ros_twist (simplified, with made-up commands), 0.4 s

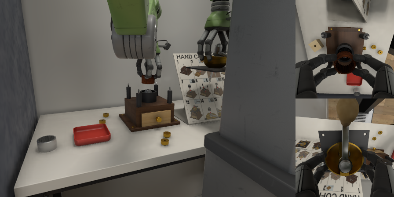R 325 -221 258, 0 0 -100, -8 100 0, 79, tips 19 -48 147, 18 46 147, -18 46 147, -18 -48 147. L 453 -13 172, 0 0 -100, -100 2 0, 34, tips 19 25 130, 18 -25 130, -18 -26 130, -18 26 130. Base. Camera -238 289 287, 89 -39 -25, -40 -92 0

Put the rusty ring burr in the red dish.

right_twist: {linear: {x: 0.000, y: 0.000, z: 0.000}, angular: {x: 0.00, y: 0.00, z: 0.00}}
right_gripper: {position: 0.064}
right_thumb: {thumb_x: 0.000, thumb_y: 0.000, thumb_z: 0.000}
right_index: {index_x: 0.000, index_y: 0.000, index_z: 0.000}
right_middle: {middle_x: 0.000, middle_y: 0.000, middle_z: 0.000}
right_ring: {ring_x: 0.000, ring_y: 0.000, ring_z: 0.000}
left_twist: {linear: {x: -0.003, y: 0.088, z: 0.007}, angular: {x: 0.00, y: 0.00, z: 0.00}}
left_gripper: {position: 0.019}
left_thumb: {thumb_x: 0.000, thumb_y: 0.000, thumb_z: 0.000}
left_index: {index_x: 0.000, index_y: 0.000, index_z: 0.000}
left_middle: {middle_x: 0.000, middle_y: 0.000, middle_z: 0.000}
left_ring: {ring_x: 0.000, ring_y: 0.000, ring_z: 0.000}
cmd_vel: {linear: {x: 0.000, y: 0.000}, angular: {z: 0.000}}
